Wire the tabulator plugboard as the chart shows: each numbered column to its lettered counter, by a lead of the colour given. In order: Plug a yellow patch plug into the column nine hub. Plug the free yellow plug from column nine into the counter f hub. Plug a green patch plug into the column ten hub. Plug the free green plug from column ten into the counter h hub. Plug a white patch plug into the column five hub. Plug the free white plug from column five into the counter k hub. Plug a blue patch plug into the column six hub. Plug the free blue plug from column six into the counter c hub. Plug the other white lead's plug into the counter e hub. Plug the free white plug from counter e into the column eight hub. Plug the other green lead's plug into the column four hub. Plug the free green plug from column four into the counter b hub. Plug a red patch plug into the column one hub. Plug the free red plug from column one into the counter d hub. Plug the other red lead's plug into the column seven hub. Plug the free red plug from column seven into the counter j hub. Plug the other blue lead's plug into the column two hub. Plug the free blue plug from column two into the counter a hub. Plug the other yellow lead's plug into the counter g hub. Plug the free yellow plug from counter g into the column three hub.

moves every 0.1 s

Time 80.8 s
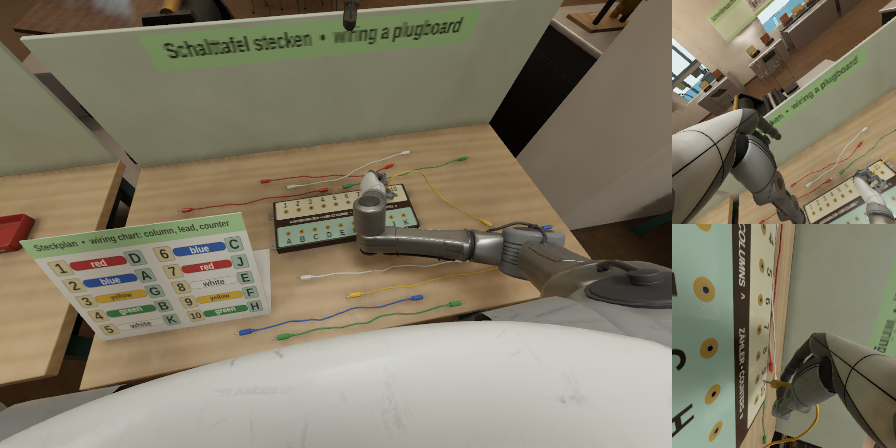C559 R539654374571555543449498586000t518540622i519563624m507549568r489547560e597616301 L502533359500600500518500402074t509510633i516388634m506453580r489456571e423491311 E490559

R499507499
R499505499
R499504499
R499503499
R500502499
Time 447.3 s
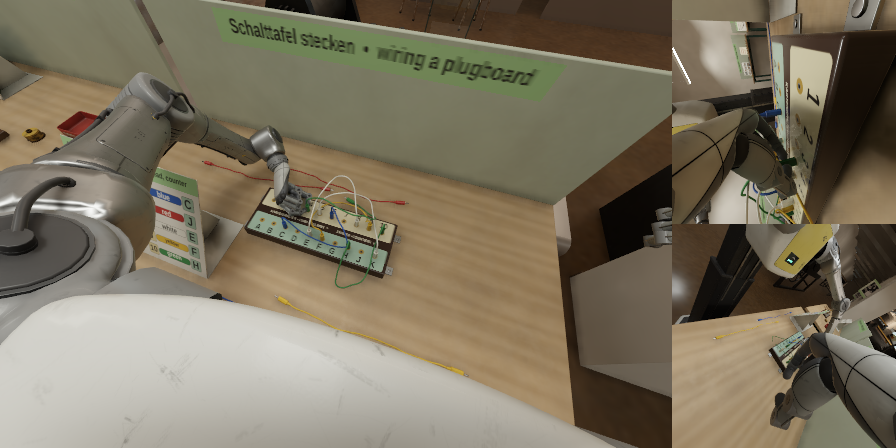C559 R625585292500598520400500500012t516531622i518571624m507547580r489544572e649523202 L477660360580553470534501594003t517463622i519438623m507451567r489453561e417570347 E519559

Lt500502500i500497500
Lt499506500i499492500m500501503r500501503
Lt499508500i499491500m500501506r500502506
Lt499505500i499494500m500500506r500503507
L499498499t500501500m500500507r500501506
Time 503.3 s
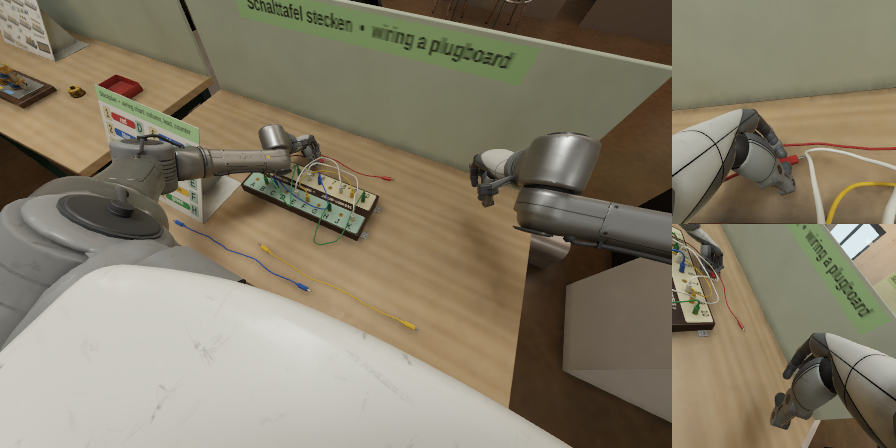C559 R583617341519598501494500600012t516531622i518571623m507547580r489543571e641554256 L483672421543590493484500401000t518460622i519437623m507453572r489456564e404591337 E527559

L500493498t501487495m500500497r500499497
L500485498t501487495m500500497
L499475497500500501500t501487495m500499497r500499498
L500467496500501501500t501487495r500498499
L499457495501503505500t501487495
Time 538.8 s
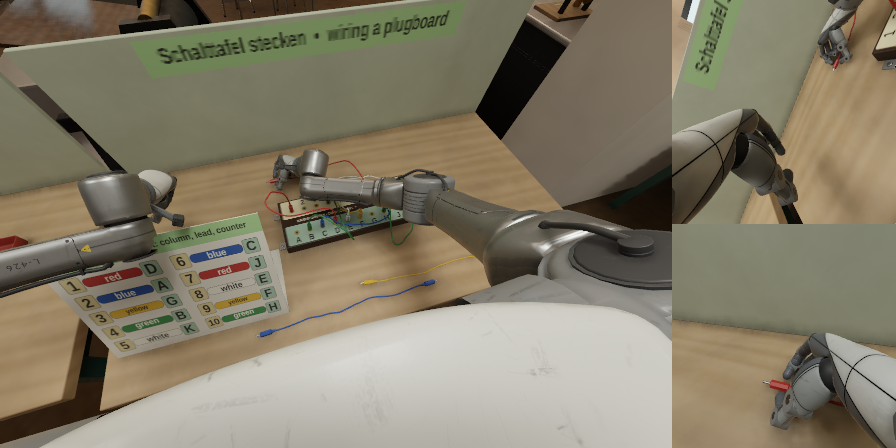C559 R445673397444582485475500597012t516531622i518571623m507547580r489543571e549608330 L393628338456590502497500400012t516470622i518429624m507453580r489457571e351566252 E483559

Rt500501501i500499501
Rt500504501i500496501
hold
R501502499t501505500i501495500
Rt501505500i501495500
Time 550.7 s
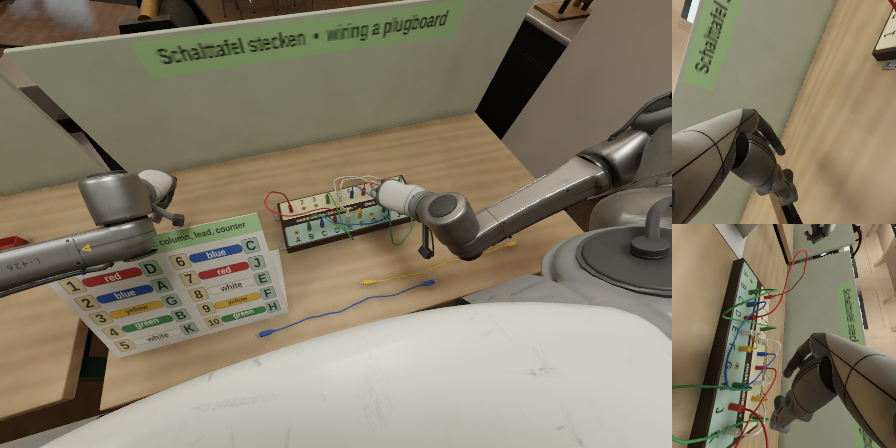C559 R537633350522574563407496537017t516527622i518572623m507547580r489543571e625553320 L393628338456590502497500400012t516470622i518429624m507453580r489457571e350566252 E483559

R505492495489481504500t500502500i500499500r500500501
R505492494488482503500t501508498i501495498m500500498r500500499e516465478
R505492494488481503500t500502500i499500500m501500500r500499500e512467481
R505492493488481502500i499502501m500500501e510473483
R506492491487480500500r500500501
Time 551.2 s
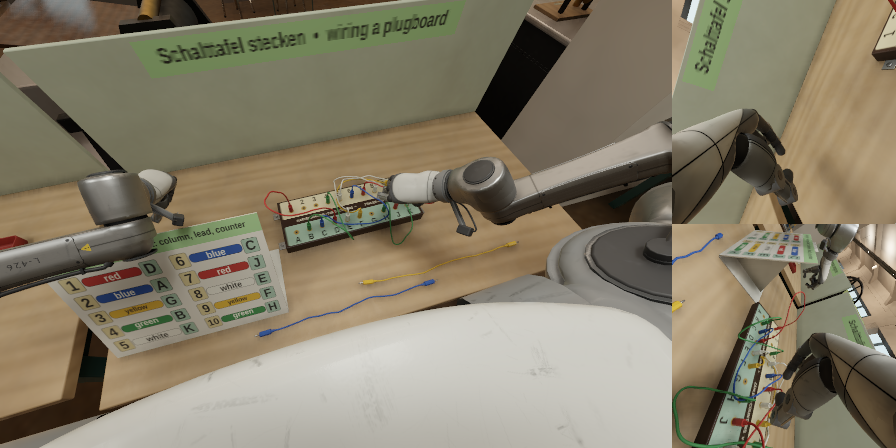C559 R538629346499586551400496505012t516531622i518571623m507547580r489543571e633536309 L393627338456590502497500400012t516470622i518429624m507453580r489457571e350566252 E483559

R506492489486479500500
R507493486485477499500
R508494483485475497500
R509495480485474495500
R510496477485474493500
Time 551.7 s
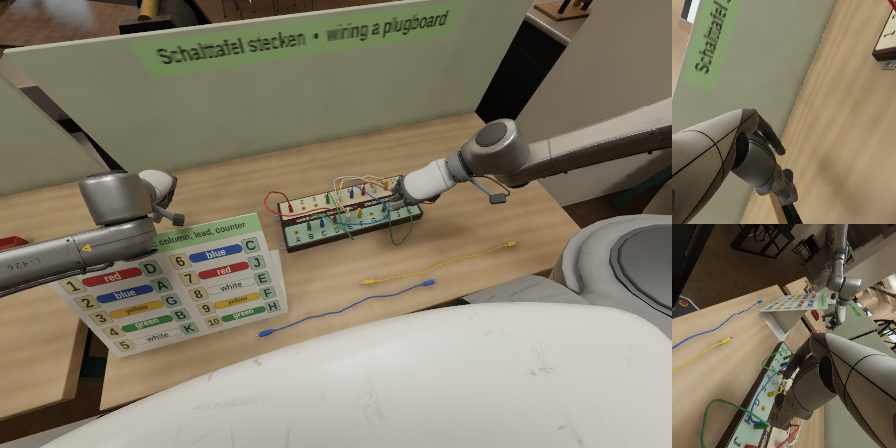C559 R542627338486596524407496464013t516530622i518572624m507547580r489543572e632526309 L393628338456590502497500400012t516470622i518429624m507453580r489457571e350566252 E483559

R510497473485474491500e485495520
R511498470486473490500e485501521
R511500470487473488500
R509502471488473487500
R508506473489473486500e469506536
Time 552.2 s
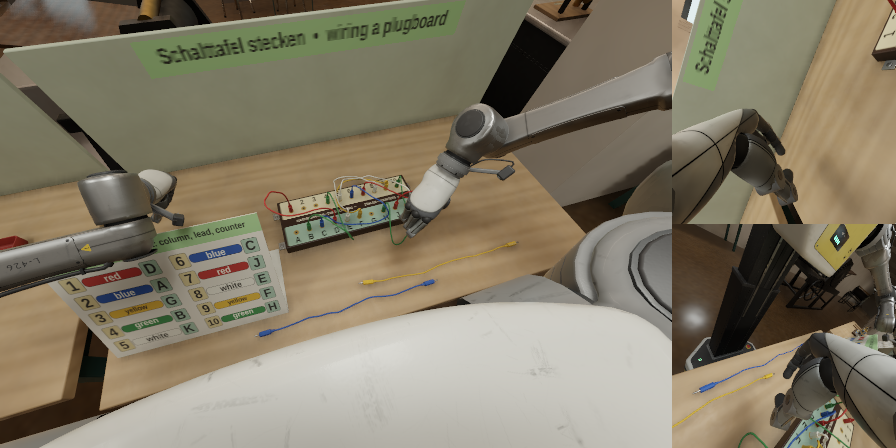C559 R548627322499600498434498425013t516530622i518572624m507547580r489543572e623525319 L393627338456590502497500400012t516470622i518429624m507453580r489457571e350566252 E483559

R507510474490473485500e466511538
R506514476492473484500e458514541
R504517479494473484500
R503523481496473484500
R503527483497473484500e440530538
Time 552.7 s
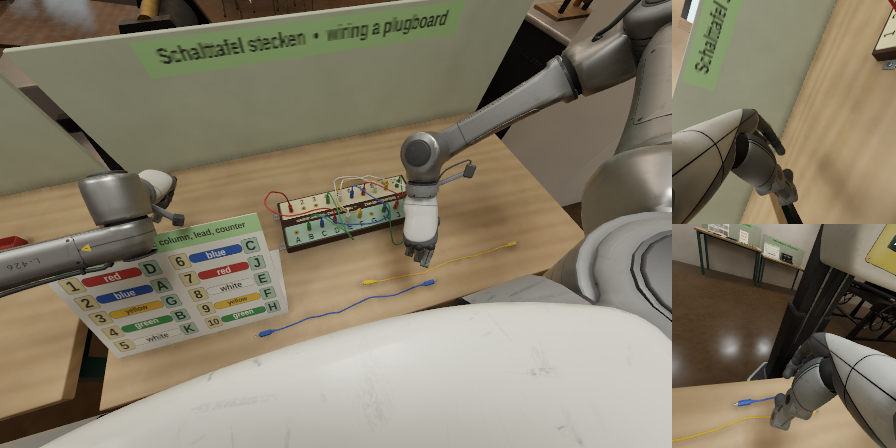C559 R552636310529595492476499403013t516530622i518572624m507547580r489543572e601532339 L393627338456590502497500400012t516470622i518429624m507453580r489457571e350566252 E483559

R502532485498473484500e438539533
R502535488500473484500
R503535490502475485500
R504532491503478487500e448545509
R505530493503486492500e472541501
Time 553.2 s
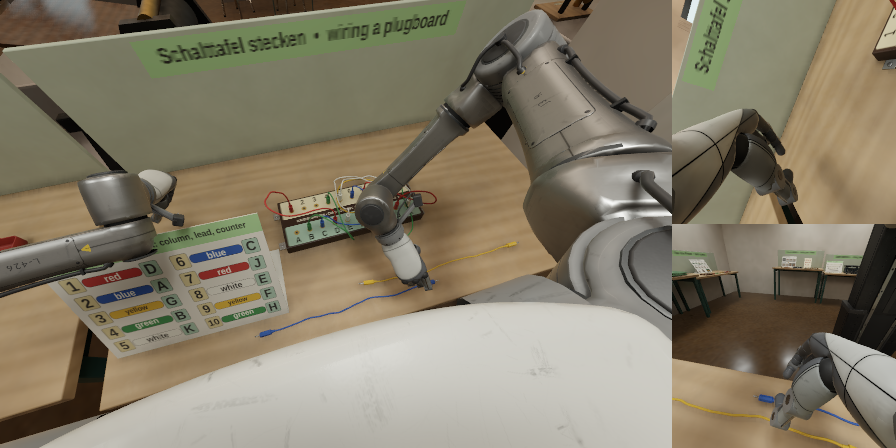C559 R555653305554583512522499402014t516530622i518572624m507547580r489543572e570553351 L393628338456590502497500400012t516470622i518429624m507453580r489457571e351566251 E483559

R507527496502493497500
R507517499
R503506499
hold
hold
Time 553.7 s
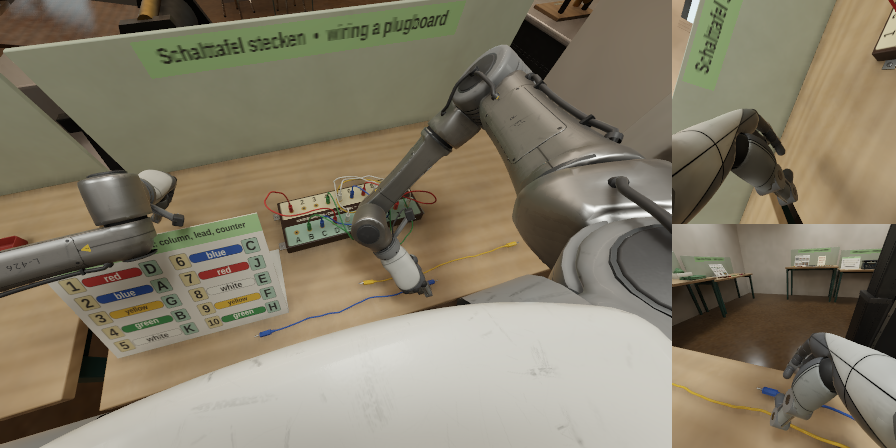C559 R557661305556582516528500404014t516530622i518572624m507547580r489543572e567561351 L393627338456590502497500400012t516470622i518429624m507453580r489457571e351566252 E483559

hold
hold
R507506499
R513513498
R514517497
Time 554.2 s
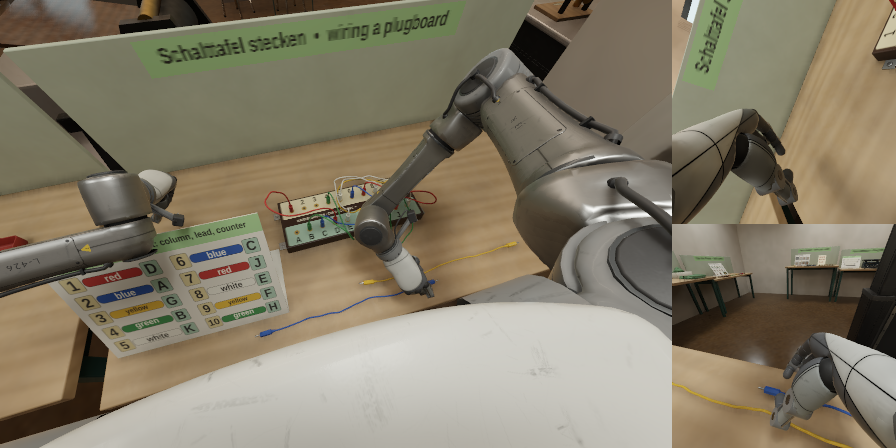C559 R560664304555582516528500404014t516530622i518572624m507547580r489543572e568563350 L393628338456590502497500400012t516470622i518429624m507453580r489457571e351566252 E483559

R512517498e512514495
R510517498e514518493
R507516498e511518493
R504513499e503512496
R502508499
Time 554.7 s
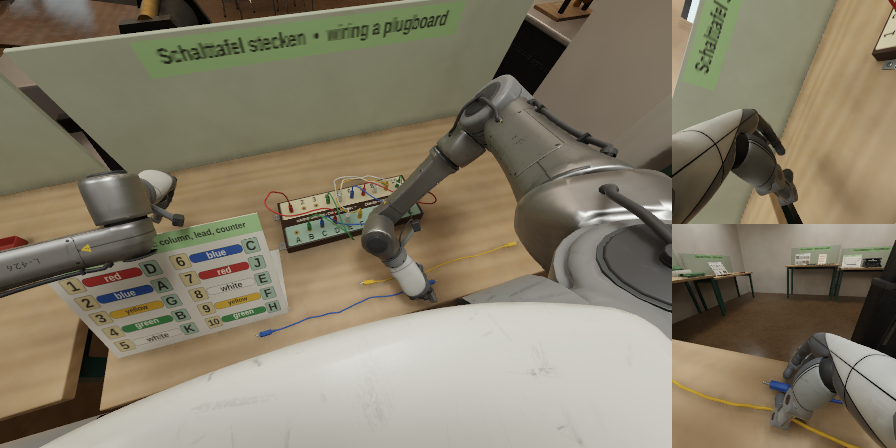C559 R564672304556582516528500404013t516530622i518572624m507547580r489543572e573571347 L393628338456590502497500400012t516470622i518429624m507453580r489457571e350566252 E483559

R501503499500499501500
Rt500503500i500497500
R501503500t500504501i500496501
hold
Rt500504501i500496501
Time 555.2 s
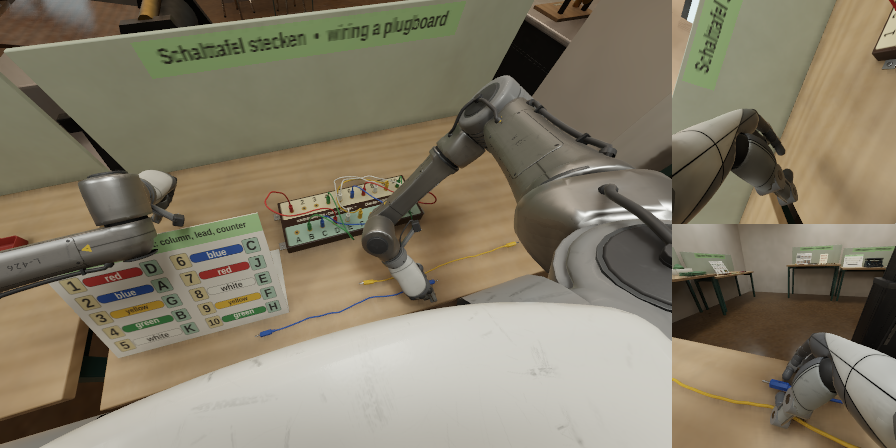C559 R564673304555582516529500404010t517532622i518569624m507547580r489543572e573571348 L393628338456590502497500400012t516470622i518429624m507453580r489457571e351566252 E483559

R501503499500500500500t501504500i501495500
Rt501504500i501495500
Rt500504500i500495500
Ri500495500
Rt500503501i500495500
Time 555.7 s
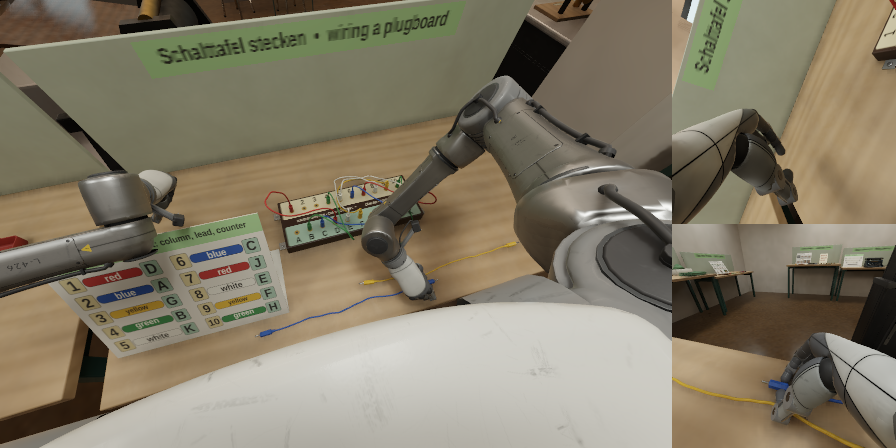C559 R564673304555582516529500404003t517535622i519563624m507547580r489543572e573571347 L393628338456590502497500400012t516470622i518429624m507453580r489457571e351566252 E483559

Rt500499500i499500500
Rt500505499i500495498m500500499r500500499
R502503500t501510497i502490495m500500496r500500497
Rt501514496i502487493r500500497
Rt501514496m500500497r500500497
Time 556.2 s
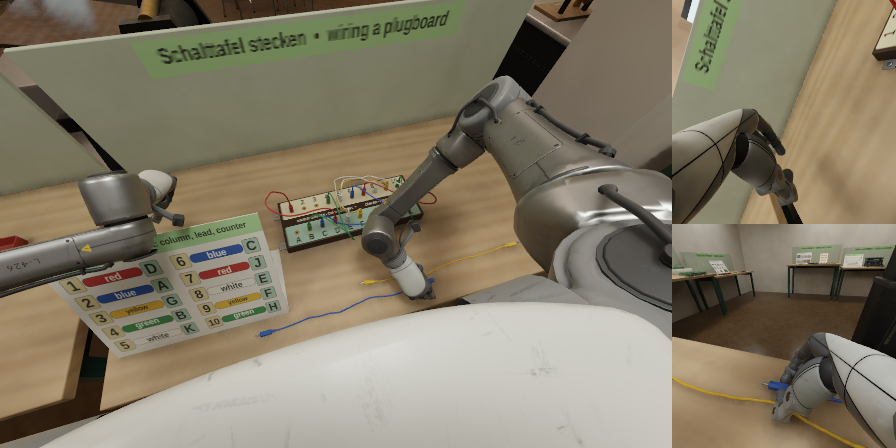C559 R564673304555582517529500404001t517536621i519559623m507547577r489543569e573571347 L393628338456590502497500400012t516470622i518429624m507453580r489457571e351566252 E483559

Rt501513496i502489494m500500497r500500497
Rt501513497m500500497r500500497
Rt501513497m500500497r500500497
Rt501513497m500500497r500501497
Rt501513496m500500497r500501497
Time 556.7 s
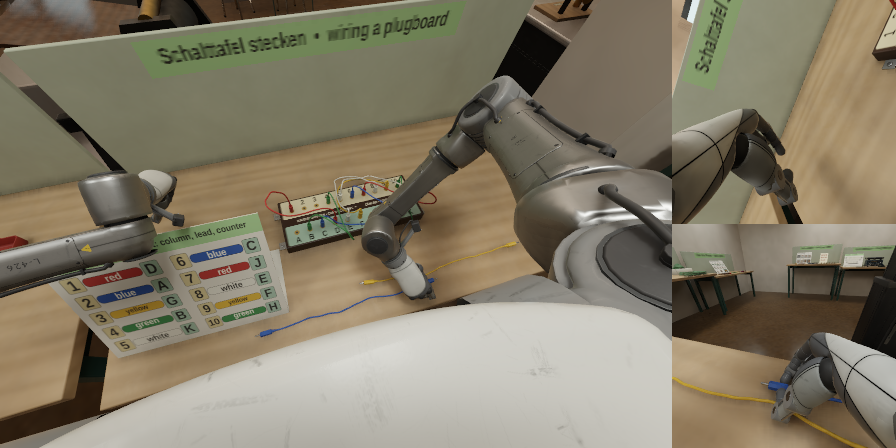C559 R564673304555582517529500404001t517537621i519559622m507547572r489544564e573571347 L393628338456590502497500400012t516470622i518429624m507453580r489457571e351566252 E483559

R502497499t501513496m500500497r500501497
R501489499t501513496m500500497r500501498
R499478501t501511497i502491496m500501498r500501498
R495468503499500501500t500506499i501495498m500501498r500501499
R492458505498500504500t500506499m500501499r499502499
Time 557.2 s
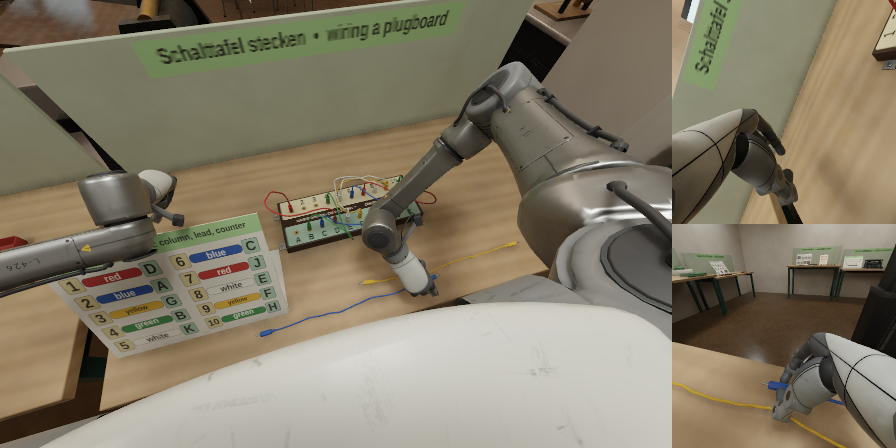C559 R563664305554583516529500404001t517537622i520560623m507548568r489545561e574564349 L393627338456590502497500400012t516470622i518429624m507453580r489457571e351566252 E483559

R490450507497500510500t501507498i501493497
R488446509496501515500t501509497i502492496
R486444511495501517500t501510496i502491495
R481446515494500518500t501511496i502489494
R473452520493500519500t501512495i501488493e527461487
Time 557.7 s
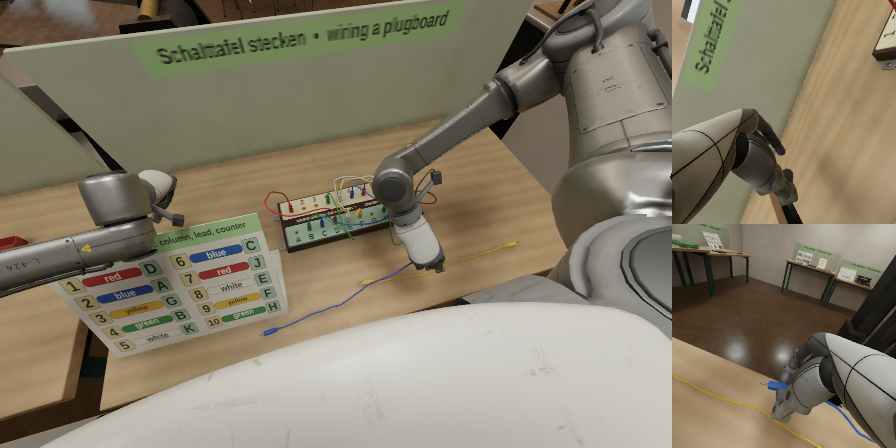C559 R554637310530595509528500404001t518537622i520560623m507549568r488547560e592539345 L393627338456590502497500400012t516470622i518429624m507453580r489457571e350566252 E483559

R466461525493500520500t501512496
R459470529494500521500t501513496i502488494
R456479531494500520500t501513496
R454486533495500519500t501513496
R453492533495500518500t501513495
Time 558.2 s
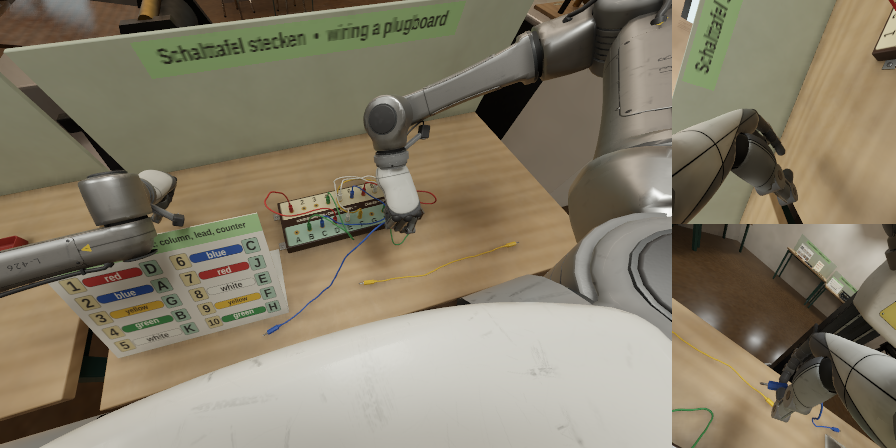C559 R531622325495600498529499404000t518538622i521560623m507549568r488547560e596533343 L393628338456590502497500400012t516470622i518429624m507453580r489457571e351566252 E483559

R451496533496501517500t501513495
R451499532496501516500t501512495
R451500532496500517500t501512495i501487493
R451502532496500518500e474522510
R452503533496501520500
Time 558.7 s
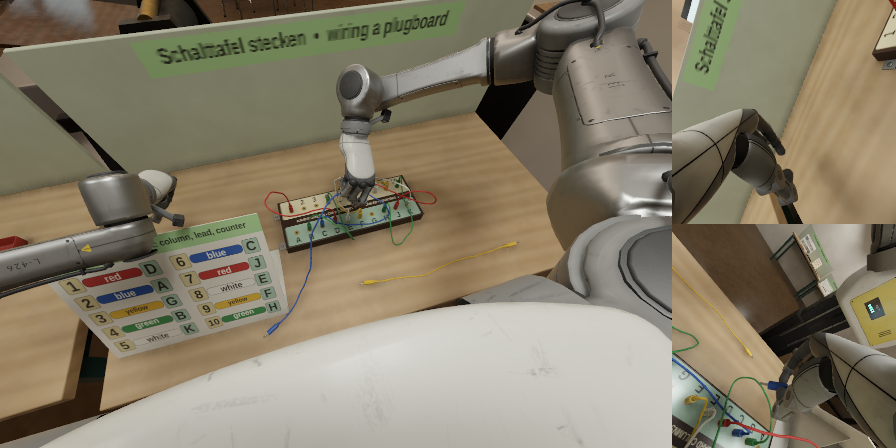C559 R504622343466593488529498404000t518538622i521560623m507549568r488547560e584543348 L393628338456590502497500400012t516470622i518429624m507453580r489457571e351566251 E483559

R452504533495501522500
R453506533494501525500
R457512530493501528500
R464521525493501530500
R474530518495501524500
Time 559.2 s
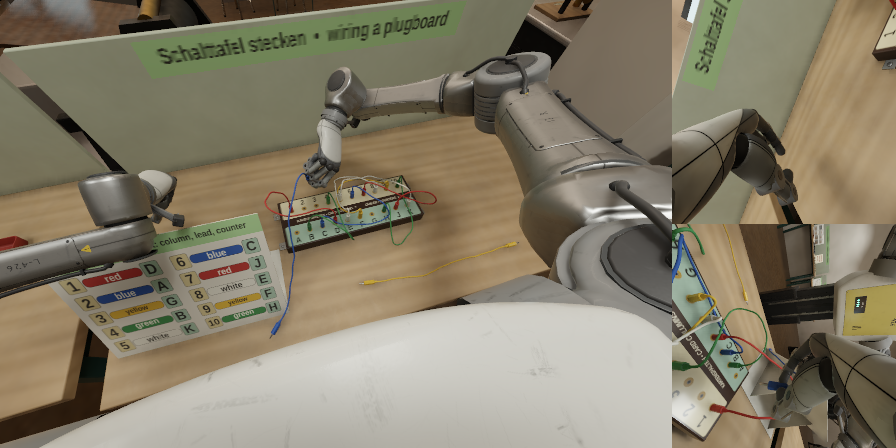C559 R479626359429567477529498404000t518538622i521560623m507549568r488547560e572565349 L393628338456590502497500400012t516470622i518429624m507453580r489457571e351566251 E483559

R483538511498502513500
R490539505500502505500
R496535501
R499524499
R500510499
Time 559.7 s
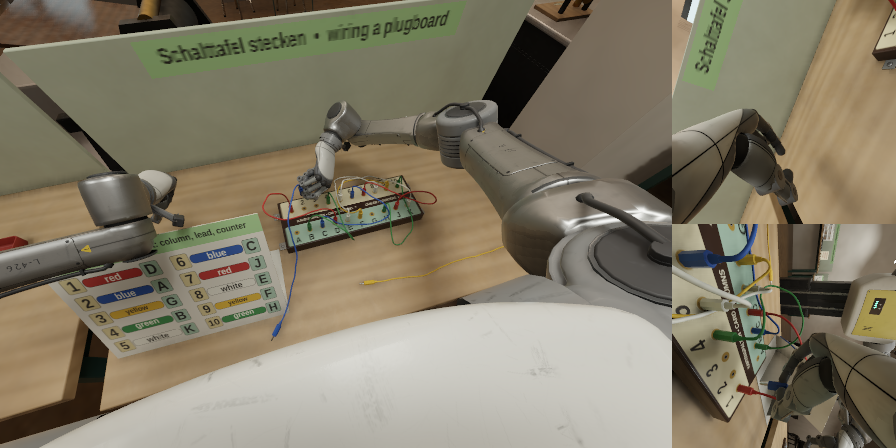C559 R474643362421557476528499404000t518538622i521560623m507549568r488547560e562580346 L393628338456590502497500400012t516470622i518429624m507453580r489457571e351566251 E483559

Rt502511496i500490494
Rt502507498i499493497
Rt502505499i499495498
Rt502505499
Rt502505498i501494497
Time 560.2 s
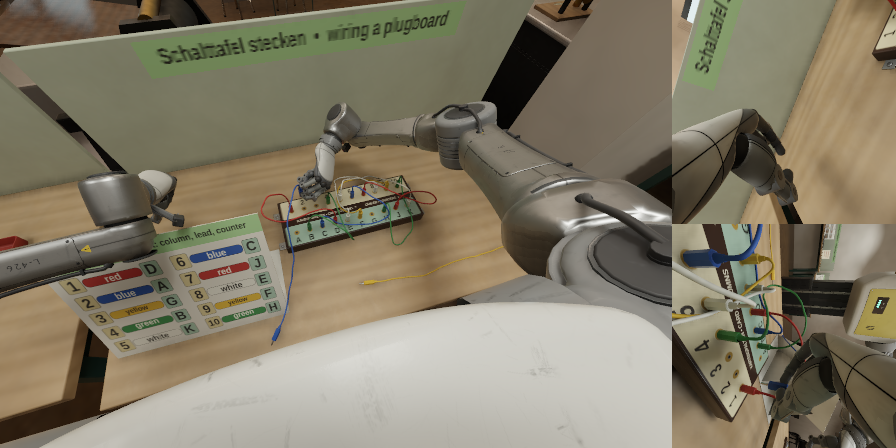C559 R473644362421557477528500404001t517537622i519560624m507549568r488547560e562580346 L393628338456590502497500400012t516470622i518429624m507453580r489457571e351566251 E483559

Rt502506498
hold
hold
hold
hold
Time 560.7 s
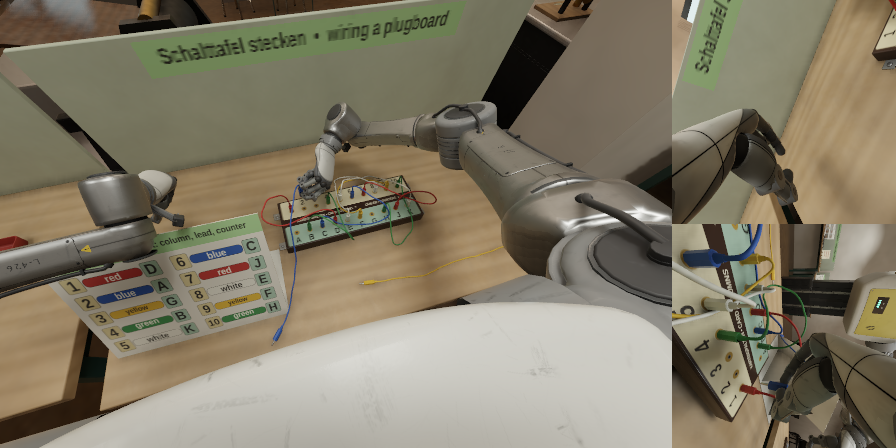C559 R473644362421557477528500404001t517537622i519560624m507549568r488547560e562580346 L393628338456590502497500400012t516470622i518429624m507453580r489457571e351566251 E483559

hold
hold
hold
R501507498499500500500
R501515497498500500500
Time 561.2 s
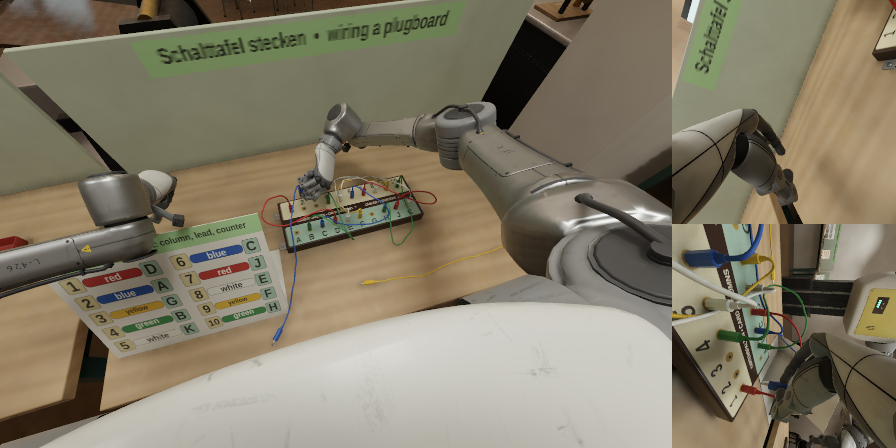C559 R473645362421557477528499404001t517537622i519560624m507549568r488547560e561581345 L393628338456590502497500400012t516470622i518429624m507453580r489457571e351566251 E483559

R501517497497500500500
R501515498
R500513498499500499500
R501512498499500499500
R501510498
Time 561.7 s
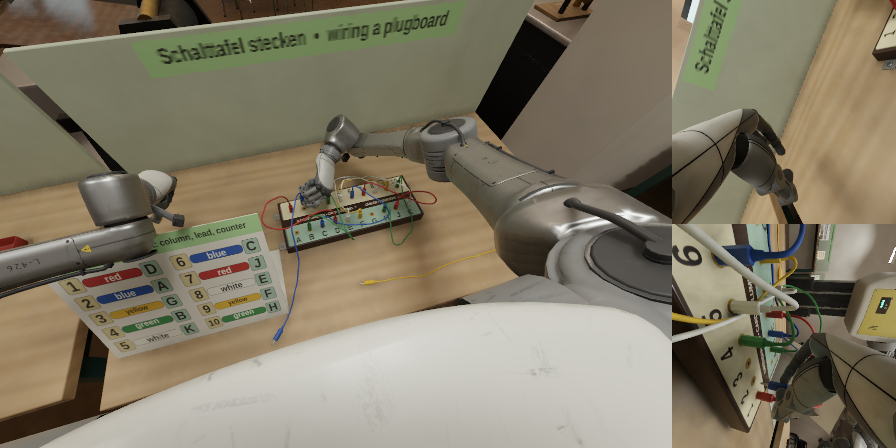C559 R473653361422557474528495404001t517537622i519560624m507549568r488547560e556587343 L393628338456590502497500400012t516470622i518429624m507453580r489457571e351566251 E483559

R501507499
R501505499
R501504498
R501503498
R501502499
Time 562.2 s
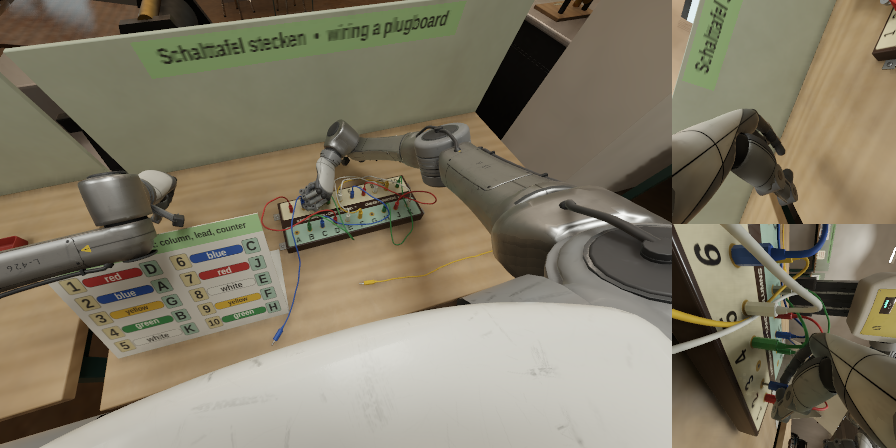C559 R473657361422557474528495404001t517537622i519560624m507549568r488547560e554589342 L393628338456590502497500400012t516470622i518429624m507453580r489457571e351566251 E483559

hold
Rt502508498i502492496
Rt502509497i502491495
Rt502510496i502490494
Rt502514495i502486492
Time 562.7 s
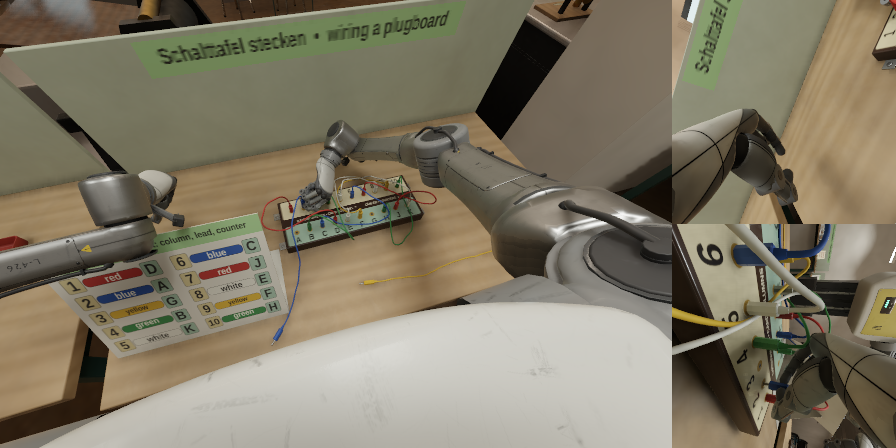C559 R473657362422557474528495404001t518537622i520560623m507549568r488547560e553589342 L393628338456590502497500400012t516470622i518429624m507453580r489457571e351566251 E483559

R501501499t503520492i504481488
R501503499t503521492i504481488
R501505498t503521491
R501506498t503521492
R501507498t503521491
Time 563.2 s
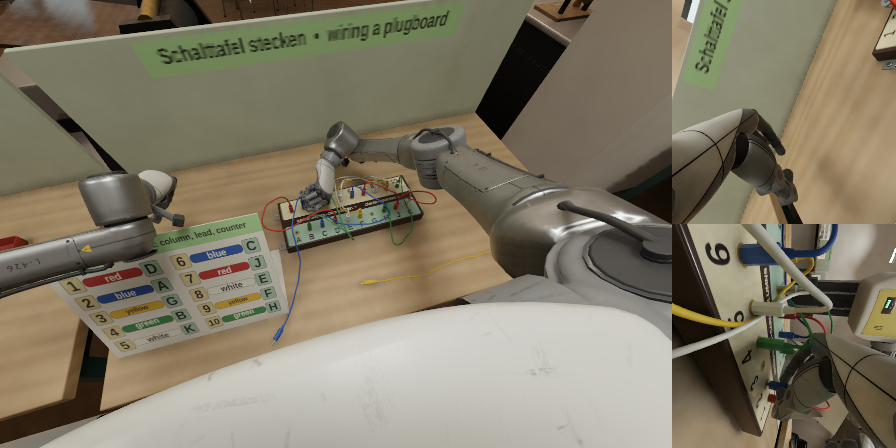C559 R473658362422557475528495404000t518538622i520559623m507549568r488547560e552590342 L393628338456590502497500400012t516470622i518429624m507453580r489457571e351566252 E483559

R501509498t503521492
R502510498t503521492
R502510498t503521492
Rt502521491
R501506498t502521492i504481489
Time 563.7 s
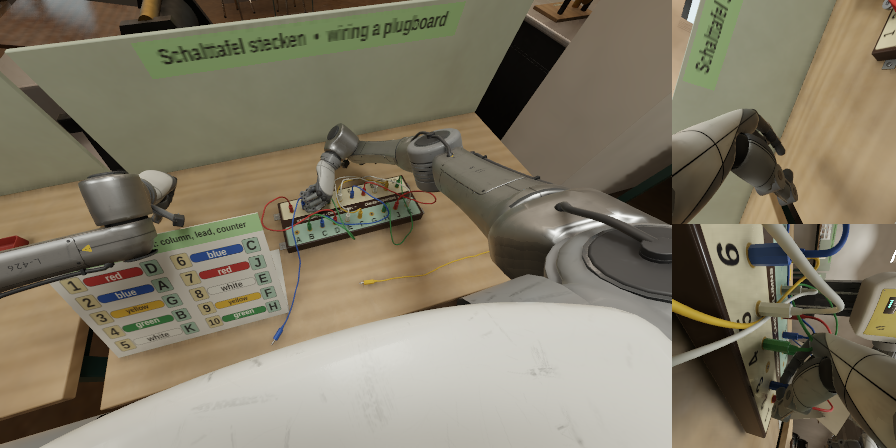C559 R473660362422557475528496404000t518538622i520559622m507549568r488547560e551591342 L393628338456590502497500400012t516470622i518429624m507453580r489457571e351566252 E483559

R501503498t502521492
R501500498t502521492
R501499498t502521491
Rt502521491
Rt502521491
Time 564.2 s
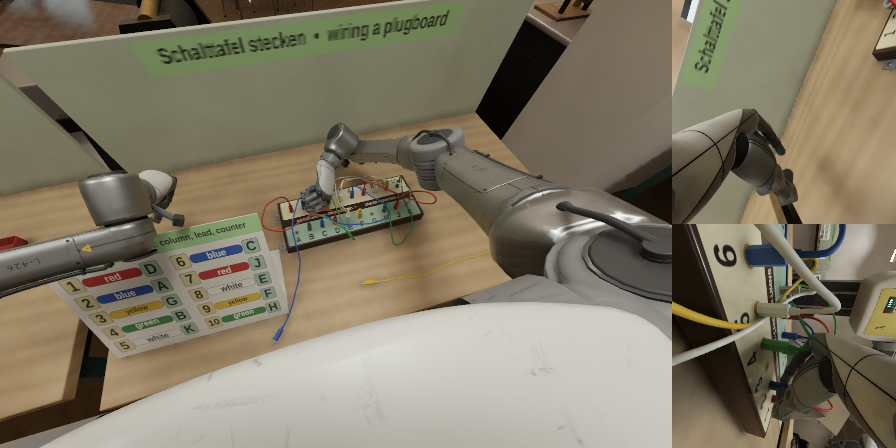C559 R474660362422558475528495404000t518538622i519559623m507549568r488547560e552591341 L393628338456590502497500400012t516470622i518429624m507453580r489457571e351566251 E483559

Rt502521491
Rt501516494i503485492 L500497499500500499500
Rt500506498i501495497 L498489503500497495500
R501499498t500499500i500501500 L495480507500495491500
R503491499 L489472514500494489500
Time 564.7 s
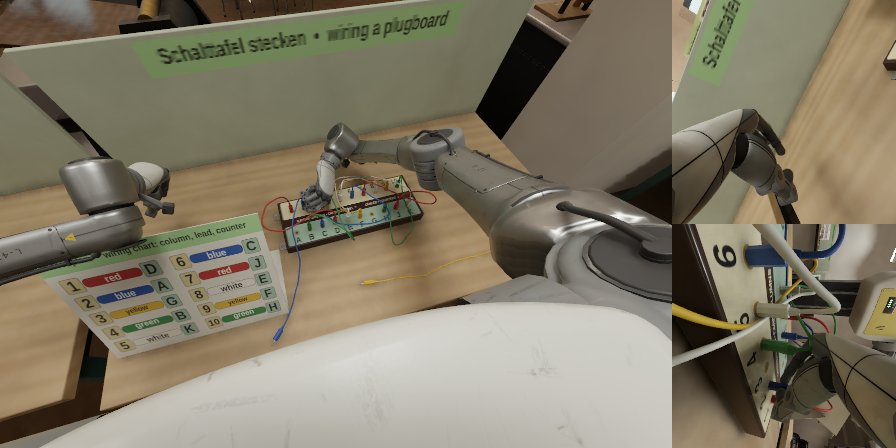C559 R474659362422557475528495404002t517536622i519561623m507549568r488547560e552591341 L392622340464593500501500400012t516470622i518429624m507453580r489457571e350563251 E483559

R506482500 L485468521500493488500
R508472501t500500499i500501500 L481466527501493489500
R510465502t499497500i499505500m500499503r500499503e518478510 L479467530501494490500
R510458502t499493500i499509500m500498507r501497506 L480466527502495490500
R508454501m500498508r501497507 L484467522502494489500
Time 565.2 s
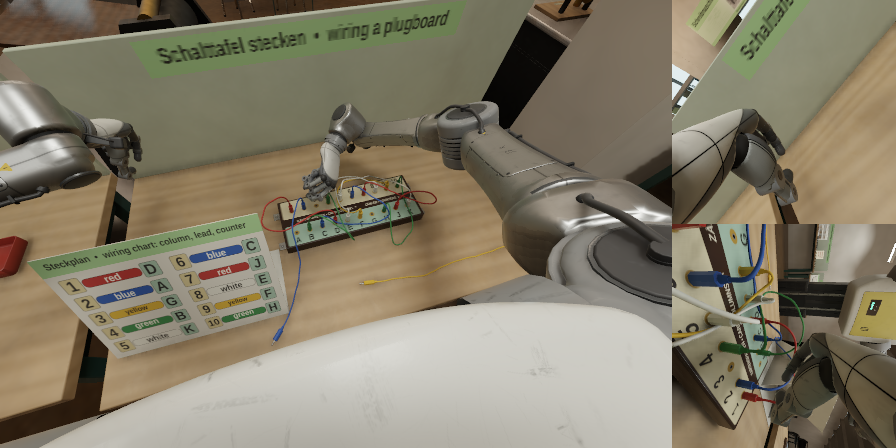C559 R478642363422558475527496404009t517532622i518567623m507547573r489545565e563580345 L382605354484599498513500401012t516470622i518429624m507453580r489457571e349552252 E483559

R505455499500501500500t499497500i499505500m500500507r500498507 L489472513502494489500e500486503
R503460498502504499500i500502501m500501505 L494479507502495491500
R502471497503506498500i500501501r500500503 L498488502502497495500
R501481497504507497500m500500502 L500495500501498498500
R501491498503505498500
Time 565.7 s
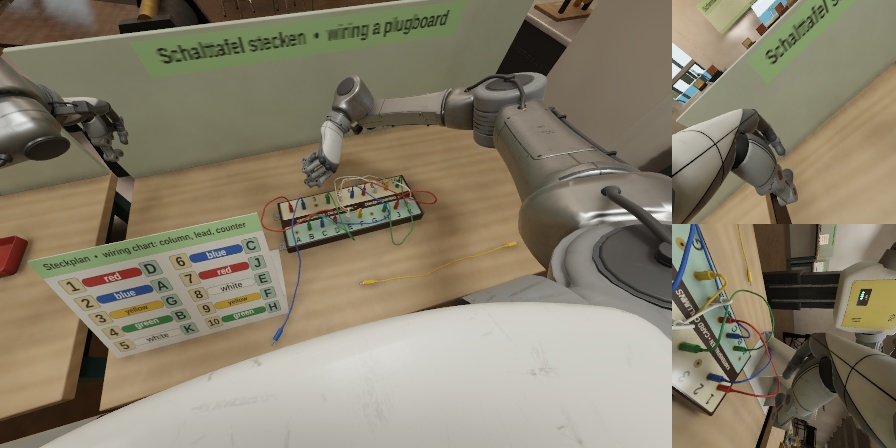C559 R478626363423562486518500402013t516530622i518571624m507547579r489544571e575568348 L380598358496600499519500402012t516470622i518429624m507453580r489457571e348547252 E483559

hold
hold
hold
hold
B497502500
